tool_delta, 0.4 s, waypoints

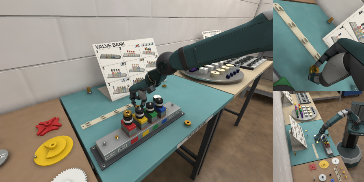R 1 328 469, 0 100 0, -78 0 62, 8, tips 15 31 125, 15 64 125, 6 44 66. Base. Camera 360, -1 47 88, 100 2 0

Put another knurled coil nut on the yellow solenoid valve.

R527479430500500496492t501511497i501490497m500501498 B500500500
